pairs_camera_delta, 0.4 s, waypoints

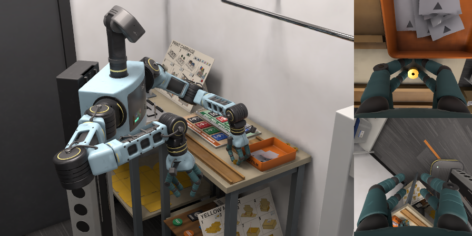R 28 220 1431, 19 90 39, -95 7 29, 30, tips 19 -23 131, 19 23 131, -19 23 131, -19 -23 131. L 259 171 1941, 11 87 49, 51 37 -78, 4, tips 19 10 128, 19 -9 128, -19 -18 131, -19 18 131. Base. Camera 1018, -2 -90 -44

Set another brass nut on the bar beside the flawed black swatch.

R: position x=+0 y=+0 z=+0 rotation rx=+0.1 ry=+0.0 rz=+0.0 grip=+1 thumb thumb_x=+0 thumb_y=+0 thumb_z=+0 index index_x=+0 index_y=+1 index_z=+1 middle middle_x=+0 middle_y=+0 middle_z=+0 ring ring_x=+0 ring_y=-1 ring_z=-1 | L: position x=-2 y=-32 z=-13 rotation rx=-0.2 ry=-0.7 rz=-0.3 grip=+12 thumb thumb_x=-1 thumb_y=+6 thumb_z=+3 index index_x=+0 index_y=-6 index_z=+3 middle middle_x=+0 middle_y=+3 middle_z=+1 ring ring_x=+0 ring_y=-3 ring_z=+0 | base forward=+0 left=+0 turn_left=+0.0
